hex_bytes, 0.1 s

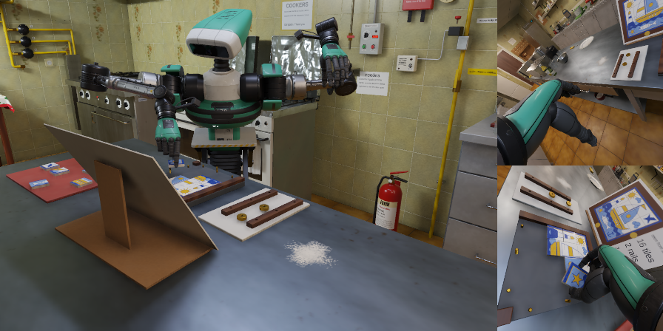R -240 388 1143, 0 100 -1, 25 -1 -97, 30, tips 15 15 124, 15 75 126, 7 45 63, -10 43 55, -22 42 51. L 263 161 1255, 1 99 -16, -3 16 99, 96, tips 15 12 123, 21 -106 124, 4 -106 125, -13 -107 122, -28 -104 102. Base. Camera 468, 0 34 94, 100 1 0

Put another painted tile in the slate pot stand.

92A8AD8038038006BAD84800800800800800800800800800800800800800800800800800800800800800000800800800800800800800800800800800800800800800800800800
